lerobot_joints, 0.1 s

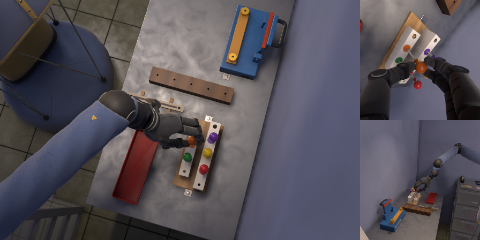R joints 107 26 -111 119 -58 -29 126, 786 30 921, 58 21 -78, 44 73 52, 17, tips 0 -21 176, 15 18 178, -15 19 178. Torso joints 610. Base. Camera 871 -127 2225, -11 14 -98, 81 59 -1
{"j1.pos": 107.1, "j2.pos": 25.9, "j3.pos": -111.0, "j4.pos": 118.9, "j5.pos": -57.9, "j6.pos": -29.3, "j7.pos": 126.1, "grip.pos": 11, "thumb_x.pos": 0.0, "thumb_y.pos": -21.2, "thumb_z.pos": 176.2, "index_x.pos": 15.2, "index_y.pos": 17.6, "index_z.pos": 177.9, "middle_x.pos": -15.2, "middle_y.pos": 18.7, "middle_z.pos": 177.8, "t1.pos": 609.9, "forward.pos": 0.0, "left.pos": 0.0, "turn_left.pos": 0.0}

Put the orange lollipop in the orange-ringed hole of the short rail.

{"j1.pos": 106.2, "j2.pos": 25.9, "j3.pos": -111.3, "j4.pos": 118.7, "j5.pos": -57.4, "j6.pos": -30.1, "j7.pos": 125.6, "grip.pos": 1, "thumb_x.pos": 0.0, "thumb_y.pos": -10.3, "thumb_z.pos": 172.0, "index_x.pos": 15.2, "index_y.pos": 9.8, "index_z.pos": 175.0, "middle_x.pos": -15.2, "middle_y.pos": 10.7, "middle_z.pos": 174.9, "t1.pos": 609.9, "forward.pos": 0.0, "left.pos": 0.0, "turn_left.pos": 0.0}
